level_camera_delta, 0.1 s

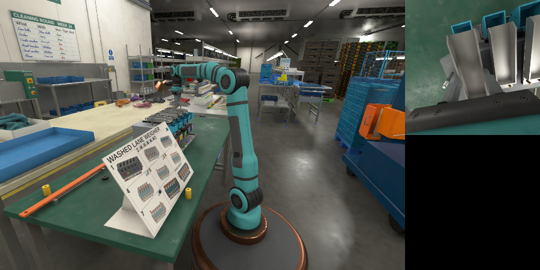R -175 272 1408, 0 100 0, -27 0 -96, 49. Base. Camera 531, 1 34 94, 100 -2 0

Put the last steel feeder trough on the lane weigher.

R497502503500499500490 B500500500
